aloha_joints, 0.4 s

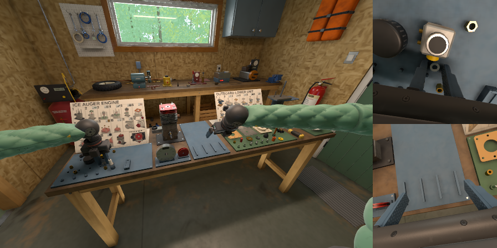R joints 114 74 -114 136 -119 69 -111, 647 -336 126, 57 -1 -82, -1 -100 0, 106. L joints 97 56 -106 112 -90 79 -124, 715 278 12, 0 -1 -100, -1 -100 1, 28. Torso joints 523. Base. Camera 148 -24 517, 84 -23 -50, -26 -97 0
[1.699, 0.969, -1.843, 1.962, -1.570, 1.380, -2.163, 0.26, 1.994, 1.283, -1.993, 2.375, -2.076, 1.211, -1.937, 0.96, 0.523, 0.000, 0.000, 0.000]

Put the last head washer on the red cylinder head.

[1.698, 0.966, -1.845, 1.961, -1.572, 1.381, -2.162, 0.09, 1.993, 1.282, -1.993, 2.374, -2.076, 1.211, -1.938, 0.96, 0.523, 0.000, 0.000, 0.000]
